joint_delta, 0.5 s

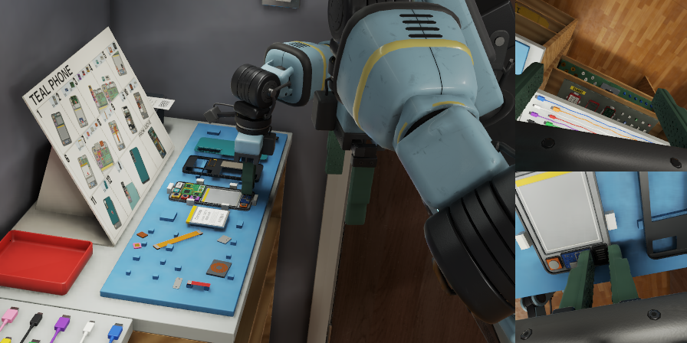R joints 121 87 -95 127 -92 87 55, 371 -409 35, 0 0 -100, -26 -97 0, 16. L joints 160 40 -82 114 -46 106 -97, 330 157 335, 0 0 -100, 0 100 0, 110. Torso joints 378. Base. Camera 538 923 744, -12 -88 -45, -99 10 7

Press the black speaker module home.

R500500501500501501500484
